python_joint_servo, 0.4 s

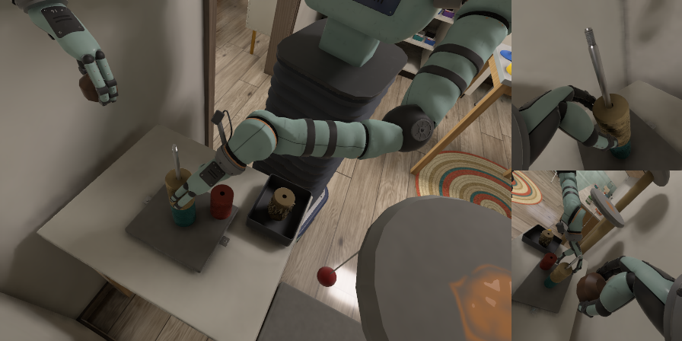R joints 75 32 -36 38 125 -105 -37, 616 -175 378, 0 0 -100, 9 100 0, 45, tips 14 10 104, 18 68 105, 3 67 106. L joints 47 12 -48 68 33 -56 90, 571 -36 180, 6 -47 -88, -99 -13 0, 61, tips 13 -3 105, 18 -77 106, 4 -76 105. Torso joints 340. Base. Camera 766 217 672, -54 -28 -79, -62 77 15
right.servo_j([1.304, 0.560, -0.624, 0.666, 2.175, -1.832, -0.646])
right.gripper.move(0.045)
right.move_thumb(0.014, 0.010, 0.104)
right.move_index(0.018, 0.068, 0.105)
right.move_middle(0.003, 0.067, 0.106)
left.servo_j([0.813, 0.217, -0.844, 1.183, 0.578, -0.981, 1.573])
left.gripper.move(0.061)
left.move_thumb(0.013, -0.003, 0.105)
left.move_index(0.018, -0.077, 0.106)
left.move_middle(0.004, -0.076, 0.105)
torso.move(0.340)
base.move(0.000, 0.000, 0.000)

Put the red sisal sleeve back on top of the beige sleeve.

right.gripper.move(0.029)
right.move_thumb(0.014, 0.024, 0.103)
right.move_index(0.017, 0.059, 0.104)
right.move_middle(0.004, 0.063, 0.105)
left.servo_j([0.770, 0.330, -0.870, 1.319, 0.635, -1.054, 1.551])
left.gripper.move(0.079)
left.move_thumb(0.013, 0.007, 0.105)
left.move_index(0.018, -0.084, 0.106)
left.move_middle(0.004, -0.085, 0.105)
